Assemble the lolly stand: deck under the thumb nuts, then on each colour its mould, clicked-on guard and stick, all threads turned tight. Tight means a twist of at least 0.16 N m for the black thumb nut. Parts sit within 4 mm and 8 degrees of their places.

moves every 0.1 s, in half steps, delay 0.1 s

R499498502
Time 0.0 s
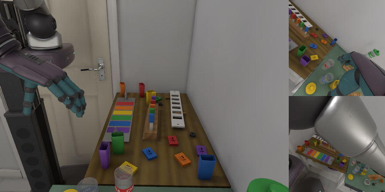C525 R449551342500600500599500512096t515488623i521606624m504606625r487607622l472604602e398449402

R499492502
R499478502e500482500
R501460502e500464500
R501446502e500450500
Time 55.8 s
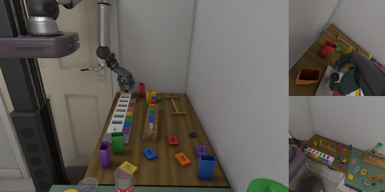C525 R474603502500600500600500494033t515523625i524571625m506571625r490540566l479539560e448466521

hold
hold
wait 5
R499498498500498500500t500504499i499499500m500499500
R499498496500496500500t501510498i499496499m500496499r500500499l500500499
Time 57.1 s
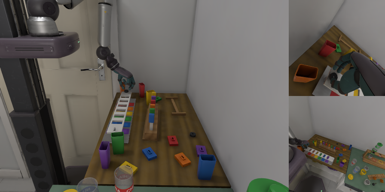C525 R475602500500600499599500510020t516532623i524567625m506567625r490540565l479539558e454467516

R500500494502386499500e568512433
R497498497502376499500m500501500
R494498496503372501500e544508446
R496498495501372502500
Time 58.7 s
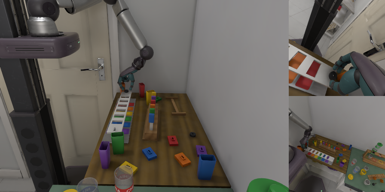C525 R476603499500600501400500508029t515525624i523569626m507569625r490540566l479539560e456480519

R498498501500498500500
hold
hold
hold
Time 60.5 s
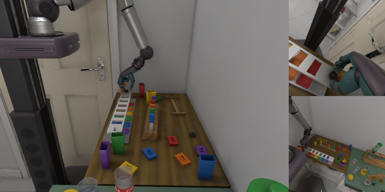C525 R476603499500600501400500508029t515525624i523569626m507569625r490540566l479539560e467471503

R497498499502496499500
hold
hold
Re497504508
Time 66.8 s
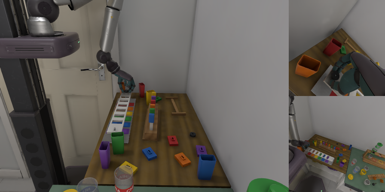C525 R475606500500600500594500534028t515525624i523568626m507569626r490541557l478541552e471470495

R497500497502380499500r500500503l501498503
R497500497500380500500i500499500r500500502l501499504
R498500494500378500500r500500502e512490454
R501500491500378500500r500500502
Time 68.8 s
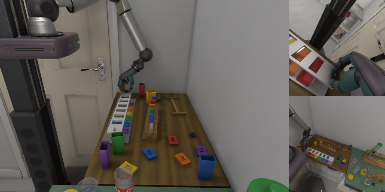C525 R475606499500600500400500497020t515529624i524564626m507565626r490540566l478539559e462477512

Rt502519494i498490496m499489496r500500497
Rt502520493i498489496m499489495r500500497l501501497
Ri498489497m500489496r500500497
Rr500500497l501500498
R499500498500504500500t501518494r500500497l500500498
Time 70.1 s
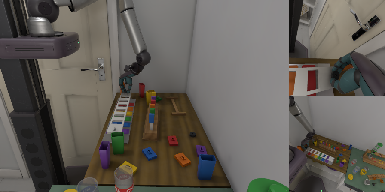C525 R475606499500600500432500574017t515531624i524562625m507563625r490541557l478541551e471472496

R499500498502620499500r500501499
R499500498502618499500
R498500501500618500500e513490452
R497500499500594500500
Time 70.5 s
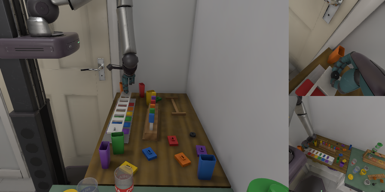C525 R474606499500600500491500600017t515530624i524562625m507563625r490542556l478542551e474469485

R499500496500556500500
Rt503517495i499493498m499491497
Rt503519494i499492497m499490496
Rt504520493i498491497m499489496
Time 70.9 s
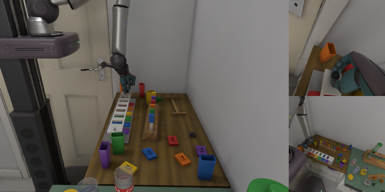C525 R474606500499600500533500594017t514530624i524561625m507564625r490543556l478542551e475468482

hold
R499500498499512498500
R499500498499534498500
R500500500500564500500
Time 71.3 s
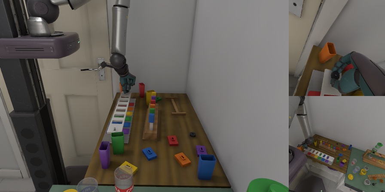C525 R474606499500600500537500593017t515531624i524562625m506563625r490543556l478542551e475468483

R500500500502592499500
R499500498500610500500t502517494i499492497m500491496e482514559
R499500496500618500500t503520493i499492497m500490496
R499500496497606499500t505521493
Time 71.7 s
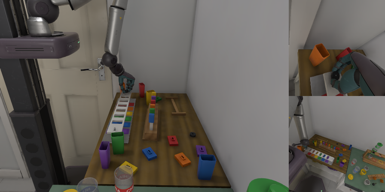C525 R474606500500600501581500559017t513530624i524560625m507563625r490543556l478542551e473470491

R498500494497568499500
Rt508520493
R497500493500508500500
Rt510520494
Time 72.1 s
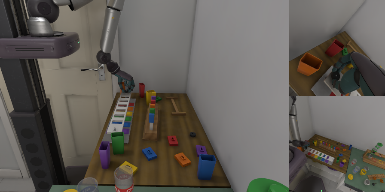C525 R474606500500600500597500525016t510531623i524560624m508565625r490543556l478542551e470471496

hold
R499500492498508501500t511526490i498490497m497484493
R500500494498520501500t512528488i497489496m497482492
R498500494501526502500t511529488
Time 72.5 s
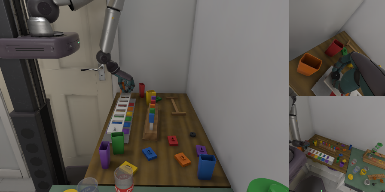C525 R474606500501600500597499523016t511531623i524560625m507565625r490543556l478542551e470471496

R498498494500520500500i497488495
hold
hold
hold
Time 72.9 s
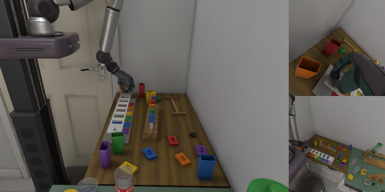C525 R474606500501600500599499512016t512532623i524561625m505564625r490543556l478542551e469471498

R500498494500516500500
R500498494500530500500
R498498494500528500500t511528488i498487495
hold
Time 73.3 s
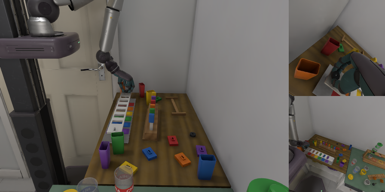C525 R474607500501600500600499505016t512532623i524561625m505564625r490543556l478542551e469471499

hold
hold
R499498496500496500500t509521492i497490496m500487494
R499498496500492500500t503507498i499497499m500495498
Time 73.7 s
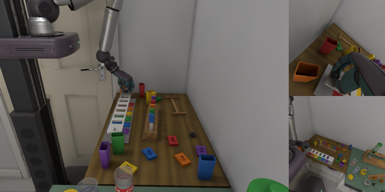C525 R474607500501600500600499498015t512532623i525560625m505564625r490543556l478542551e468471500

R498498494501492502500t500499500i500501500m500501500
R498492494
R500476494500504500500t501498500i500503500m500502500
R503454492500512500500t501495500i500505500m500504500
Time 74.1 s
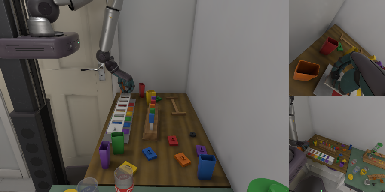C525 R474606500500600501600500502019t511530623i525562625m505567626r490543556l478542551e469470499

R518426476500516500500t502490501i500511500m500509500r500498503l500499501
R538408455500516500500i499509500m501506500r500498506l501498505
R562412428500516500500t502495500l500499504
R579426411500518500500l501499506
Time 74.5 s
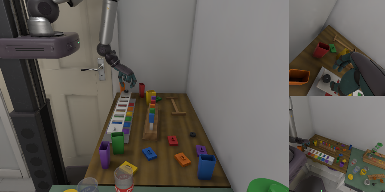C525 R477595496500600501600500494036t513522624i525572625m505574626r490541559l478540552e465458494

R588448397500520500500t501500500r500500502
R595462392500522500500r500500502l501499504
R596474389500522500500r500500502l500500502
R598482389500522500500r500500502
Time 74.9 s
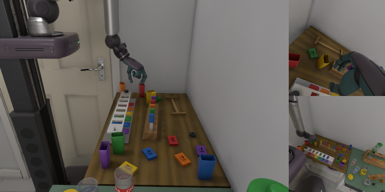C525 R495584477500600501598500480038t515520624i524573625m506574625r490540563l479539559e463444476

R598490389500522500500r500500502
R597498387500522500500
R596508389499520498500
R596514389499516498500
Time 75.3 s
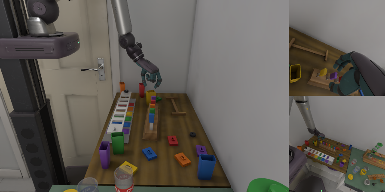C525 R513583457500600501594501467038t515521624i524573625m506574625r490540565l479539559e466446466

R596522389499512498500
R597526391
R593536393
R592546395
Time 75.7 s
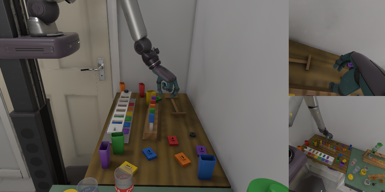C525 R529586440500600501592500461038t515521624i524573625m506574625r490540566l479539559e471453458

R587560399
R582574408
R568590422
R555602438
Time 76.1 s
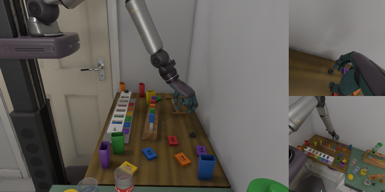C525 R547599420500600501592501461038t515521624i524573625m506574625r490540566l479539559e479473442

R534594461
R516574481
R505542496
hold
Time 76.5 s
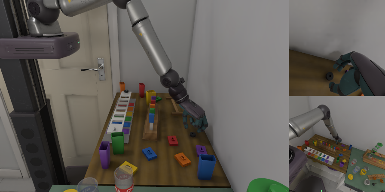C525 R553614413500600501592500461038t515521624i524573625m506574625r490540566l479539559e481489437

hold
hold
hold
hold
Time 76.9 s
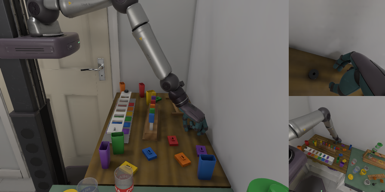C525 R553616413500600501592500461038t515521624i524573625m506574625r490540566l479539559e482490437

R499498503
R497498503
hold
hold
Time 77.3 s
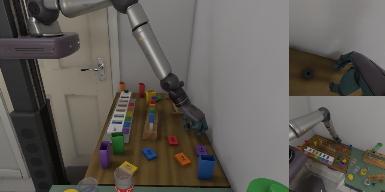C525 R553616413500600501592500461038t515521624i524573625m506574625r490540566l479539559e482490438

hold
R500488515500492500500
R500478534498482501500
R499478565498464501500
R499490586500452500500
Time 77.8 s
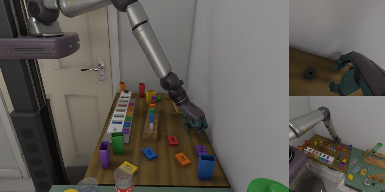C525 R553614417500600500594500467038t515521624i524573625m506574625r490540566l479539559e481486436

R500506582500454500500
R500518560500466500500
R500516534500482500500
R500508515502492499500
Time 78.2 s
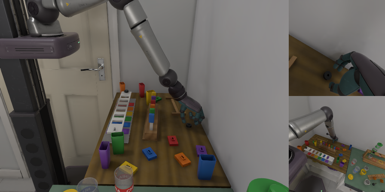C525 R554614429500600499600500490038t515521624i524573625m506574625r490540566l479539559e479487431

hold
hold
hold
hold
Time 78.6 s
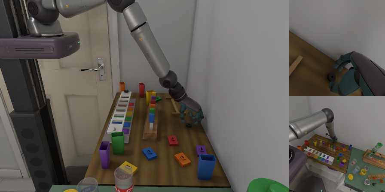C525 R554615431500600500600500494038t515521624i524573625m506574625r490540566l479539559e479489429

R497508499
R497516499
R496524500
R498522501
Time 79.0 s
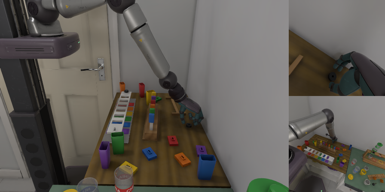C525 R554617431500600500600500494038t515521624i524573625m506574625r490540566l479539559e479490429

R498516501
R498508501t500505500i500495500m500494500
Rt500511500i500489500m500488500
Rt500511500i500489500
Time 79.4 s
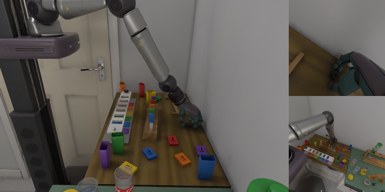C525 R554620431500600500600500494036t515521624i524572625m506573625r490540566l479539559e479493429

Rt501506499i499498500m500497499
Rt501514496i499496498m500495497r500500497l500500497
Rt502519494i498493498m500492496l501500497
R498496501i499491498r500500497
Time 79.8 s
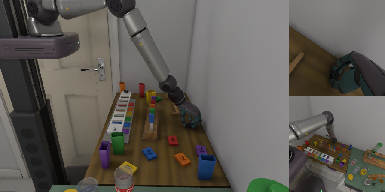C525 R554620431500600500600500494020t515530624i524565625m506565625r490540565l479539559e479493429

R497478499i499491498m500490497r500500497l501501498
R492456497t501516495l500500498
R476422492r500500497l500500498
R454400486r500500497l500500498
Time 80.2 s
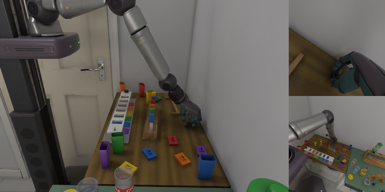C525 R553616431500600500600500494017t515531624i524563625m506564625r490540561l479540555e478487428

R429392476
R407398470r500501498l500501498
R390412466
R381424460501502502500
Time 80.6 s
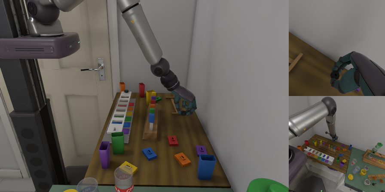C525 R543599427501600500600499494017t515531624i524563625m506564625r491541558l479540553e472470424

R374438459501516502500r499501499l500501499e433416466
R370448458501532502500
R366458458501550502500
R365466456501562502500r500501499
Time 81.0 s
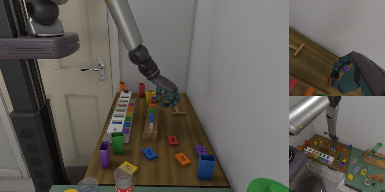C525 R518586419500600500598500482017t515531624i524563625m506564625r490542557l478542552e459451418

R362478455500572500500
R361490453498576501500
R361506453499578503500e503492514
R366522454499578503500e510514494
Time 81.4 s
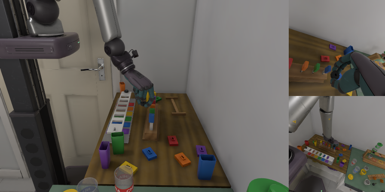C525 R494583411501600500581500442017t515531624i524563625m506564625r490542556l478542551e456444423

R379550459499572503500e527548475
R399570466498560501500e538576466
R434576481500544500500
R466564490500528500500
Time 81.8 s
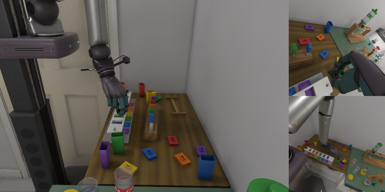C525 R475590405500600500554500416017t515531624i524563625m506564625r490542556l478542551e459451419

R488540496
hold
hold
hold
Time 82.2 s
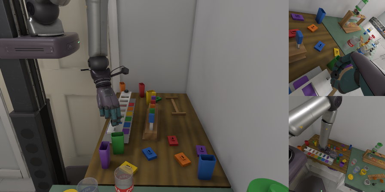C525 R471598404500600500543500410017t515531624i524563625m506564625r490542556l478542551e464460416

R499506503
R500512504
R498516507500502500500
R498516507
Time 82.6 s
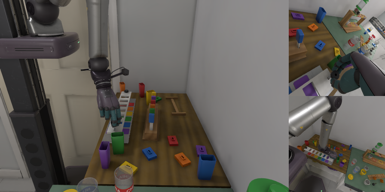C525 R471600404500600500543500410017t515531624i524563625m506564625r490542556l478542551e464461416

R498514505
R499514503
R498514501
R498514501
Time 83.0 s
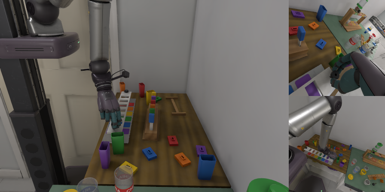C525 R471603405500600500542500409017t515531624i524563625m506564625r490542556l478542551e466465416

hold
hold
hold
R498500501
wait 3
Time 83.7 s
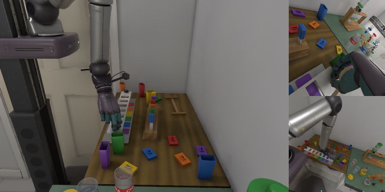C525 R471604405500600500542500409017t515531624i524563625m506564625r490542556l478542551e467467416

R498506501t500517494m499490495
R498512501500502500500
R498512501500518500500
R498506501500540500500
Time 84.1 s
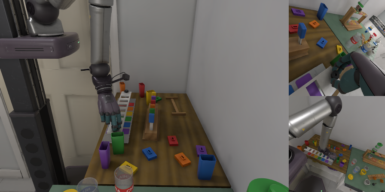C525 R471606405500600500541500409017t514531624i524563625m506564625r490542556l478542551e467468415

R498500501500570500500e513498527
R498500501500594500500e511498523
R498500501500610500500e505502507
R498500501500616500500
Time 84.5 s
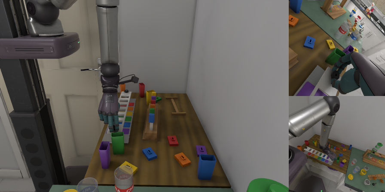C525 R471606405500600500489500401017t513531623i524562625m505564624r490542556l478542551e469468419

R498502501500620500500t503518494m500491497
R499502503501620502500
R499500503503620501500
R498500501503620501500
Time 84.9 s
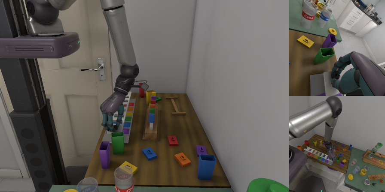C525 R472606404500600499425499434017t513532623i524563625m505564625r490542556l478542551e467471412

R498500501502620499500
R498502501502614499500
R500500500502582499500t504517495i498492497m500490496
hold
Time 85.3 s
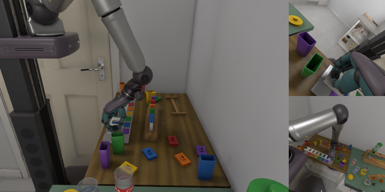C525 R472606404500600500400500496017t513532623i524563625m506564625r490542556l478542551e460477401

R499500503500514500500
hold
hold
R498500501500496500500t502513496i498492498m500492497
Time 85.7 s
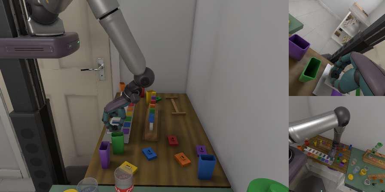C525 R472606404499600500400499502017t515532624i524564625m506564625r490542556l478542551e459477400

R498500501499494498500t500505499i499497499m500497499
R498500501499486498500t500499500i500501500m500501500
R498498501499472498500t500497500i500503500m500503500
R496498501500438500500t500497500i500503500m500503500
